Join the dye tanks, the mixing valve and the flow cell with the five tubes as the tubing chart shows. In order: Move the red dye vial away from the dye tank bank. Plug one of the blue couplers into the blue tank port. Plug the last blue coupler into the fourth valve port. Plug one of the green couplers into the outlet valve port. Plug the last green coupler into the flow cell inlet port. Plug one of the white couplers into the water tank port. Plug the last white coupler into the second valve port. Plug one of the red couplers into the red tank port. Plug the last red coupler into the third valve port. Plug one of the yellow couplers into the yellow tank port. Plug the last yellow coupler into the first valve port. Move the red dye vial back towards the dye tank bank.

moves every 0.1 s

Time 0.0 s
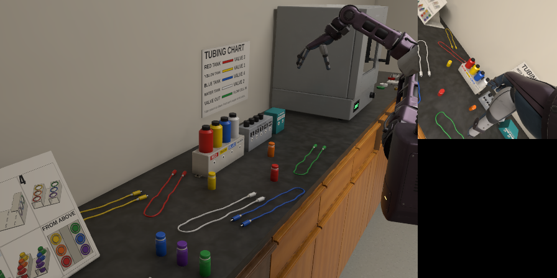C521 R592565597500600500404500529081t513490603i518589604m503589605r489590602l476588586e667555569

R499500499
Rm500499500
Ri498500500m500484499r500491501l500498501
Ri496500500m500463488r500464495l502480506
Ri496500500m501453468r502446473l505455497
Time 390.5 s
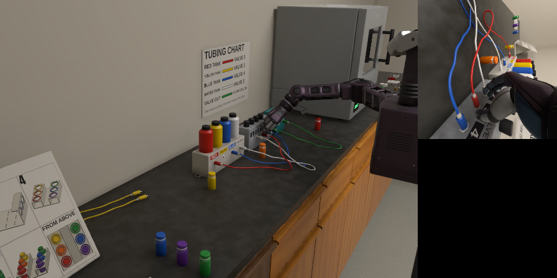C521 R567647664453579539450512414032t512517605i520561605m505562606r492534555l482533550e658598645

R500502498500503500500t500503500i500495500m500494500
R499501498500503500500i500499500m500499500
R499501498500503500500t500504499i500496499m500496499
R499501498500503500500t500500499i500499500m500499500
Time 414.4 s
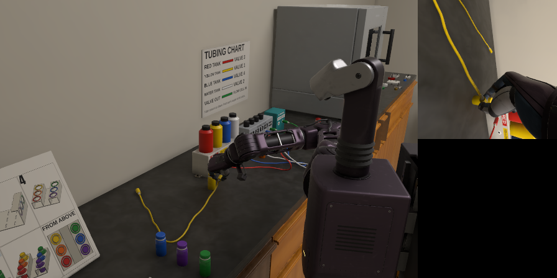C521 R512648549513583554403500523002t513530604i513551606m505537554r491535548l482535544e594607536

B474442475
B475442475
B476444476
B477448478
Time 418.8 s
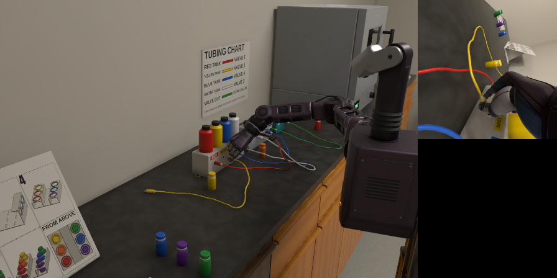C521 R524652596457586527446500416002t513530604i513551606m506537554r491536548l482535543e612600581

hold
hold
R499500501500499500500
R498500502501498501500
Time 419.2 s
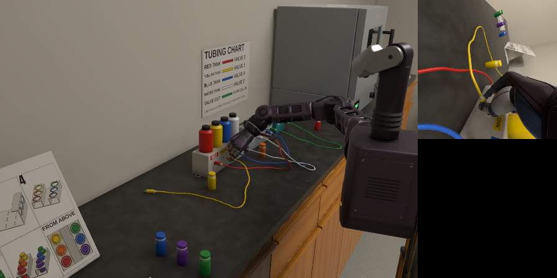C521 R523652597457586527447500415002t513530604i513551606m506537554r491535548l482535544e612600581

R496500502501497501500
R496499501501497501500
R496499502
R495499502
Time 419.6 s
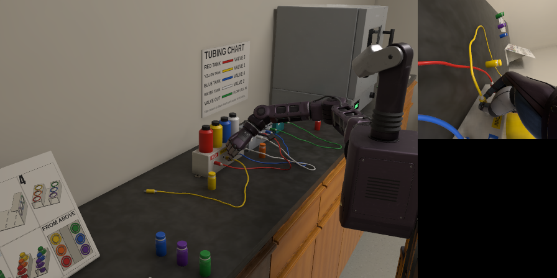C521 R522652598455585526450500414002t513530604i513551606m506537554r491535548l482535544e610600581

R495500503
R495500502
hold
Rt500509497i502490496
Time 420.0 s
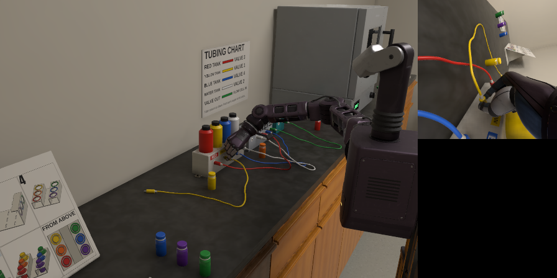C521 R521652599455585526450500414002t514530604i513551606m506537554r491535548l482535544e608600581

Rt500510497i502489496m500500499
Rt500512496i502487495r500501499
Rt500513495i502486495l500500499
R498500500t500515494i503484494
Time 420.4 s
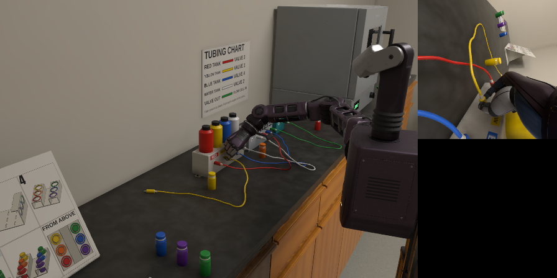C521 R521652599455585526450500414001t514530604i513551606m506537553r491536548l482535543e608600581

R497500501r500500499
R496500502
R495500502t498514495
R495500502
